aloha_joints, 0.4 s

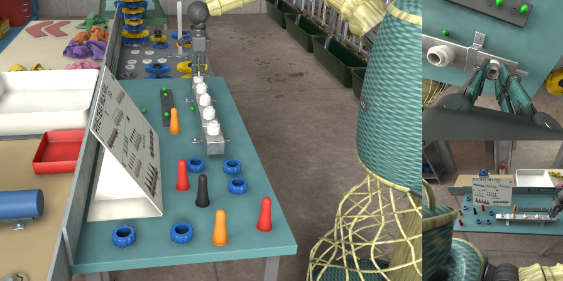R joints 137 70 31 101 -78 -75 13, 670 -575 111, -1 0 -100, 13 -99 0, 22. Torso joints 619. Base. Camera 638 1053 717, -1 -87 -50, -100 1 2
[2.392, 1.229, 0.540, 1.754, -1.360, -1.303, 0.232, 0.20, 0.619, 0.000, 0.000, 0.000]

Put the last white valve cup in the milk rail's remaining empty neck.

[2.390, 1.229, 0.540, 1.755, -1.361, -1.299, 0.233, 0.15, 0.619, 0.000, 0.000, 0.000]
